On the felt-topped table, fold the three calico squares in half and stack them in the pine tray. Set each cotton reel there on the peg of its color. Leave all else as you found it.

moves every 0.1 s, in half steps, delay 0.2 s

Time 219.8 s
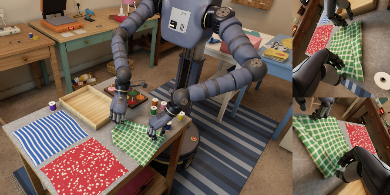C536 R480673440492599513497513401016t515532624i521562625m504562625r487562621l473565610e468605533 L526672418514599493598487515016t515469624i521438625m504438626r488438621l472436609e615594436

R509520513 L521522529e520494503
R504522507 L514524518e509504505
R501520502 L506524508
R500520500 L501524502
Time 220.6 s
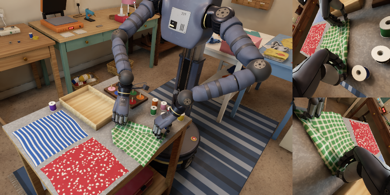C536 R483679444492599514497513401016t515532624i521562625m504562625r487562621l473565610e467608536 L532679425514599493598487515016t515469624i521438625m504438626r488438621l472436609e620594437

Li500499501
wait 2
Li500498500
hold
R499504498 L499504496
R497504497 L494504492
R495504495 L490504485i500498501
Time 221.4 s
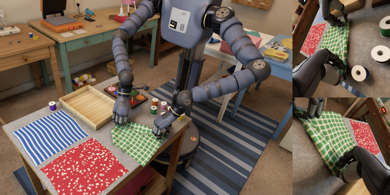C536 R483680444492599513497513401016t515532624i521562625m504562625r487562621l473565610e468609536 L532680425514599493598487515016t515469624i521439625m504438626r488438621l472436609e620595437

R493504494 L487504480
R494504492i500502500 L485504477i500497501
R494504490i500502501 L484504475
R494504490i500503501 L485504473
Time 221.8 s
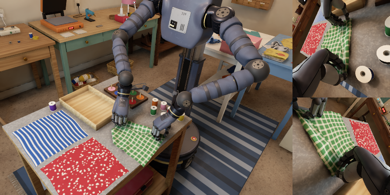C536 R482680443492599513497513401015t515532624i521561625m504562625r487562621l473565610e468608535 L530680422514599493598487515015t515469624i521439625m504438626r488438621l472436609e617595437

R494504492 L485504473i500496501
R492504492 L482504474
R492504492i500503501 L482504474
R492504490i500503501 L482506474
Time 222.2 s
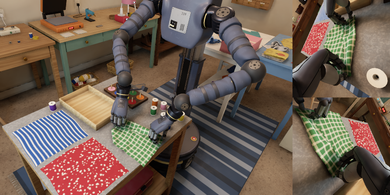C536 R481680441492599513497513401015t515532624i521561625m504562625r487562621l473565610e470608534 L526680417514599493598487515016t515469624i521438625m504438626r488438621l472436609e613596436

R494504490 L485506473
R494504492 L486504475
R494506492i500503500 L487504478i500496501
R495506495 L490506483i500496501
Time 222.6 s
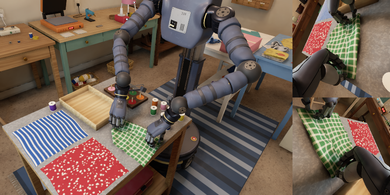C536 R479680439492599513497513401016t515532624i521562626m504562625r487562621l473565610e471607533 L523680412514599493598487515016t515469624i521439625m504438626r488438621l472436609e609597436

R497504497 L493506488
R497504497
L499506496i500495501
R501504498
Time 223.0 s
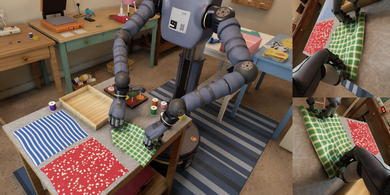C536 R478680439492599513497513401016t515532624i521562625m504562625r487562621l473565610e471607532 L521680409514599493598487515016t515469624i521438625m504438626r488438621l472436609e607597436

hold
Ri501502501
L500504500
Re492498500 Li501496501e503494495
R501504498i500501501e490502499 Le503498495
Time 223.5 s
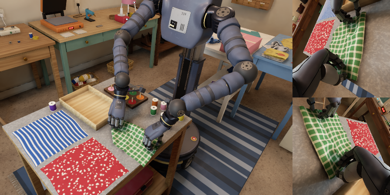C536 R478680439492599513497513401016t515532624i521563625m504562625r487562621l473565610e472607532 L521680409514599493598487515016t515469624i521437625m504438626r488438621l472436609e606597436

Re487506501 Li501497500e507504496
Re487508503 Le509508496
Re485512502 Le509512496
Re483514502 Li500498501e510514494
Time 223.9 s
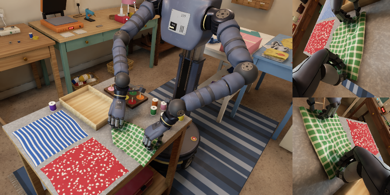C536 R478680438492599513497513401015t515532624i521562626m504562625r487562621l473565610e470608532 L521680408514599493598487515017t515469624i521437625m504438626r488438621l472436609e607598435

Re483516502 Le512514495
Re483518502 L500502500e512516495
R498502499e483518502 Li500498501e511520497
R500502500502500501500i500503500e483518502 Le511520497
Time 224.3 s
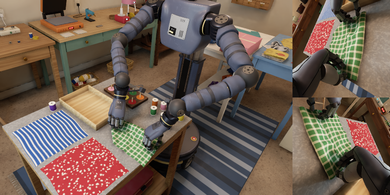C536 R478680438492599513497513401015t515532624i521562626m504562625r487562621l473565610e467612533 L521680408514599493598487515017t515469624i521437625m504438626r488438621l472436609e609601434

Re485520500 Le511520497
Re485520500 Li500498501e511522497
R498502499e485518500 Le509522496
Re485518500 Le509522496
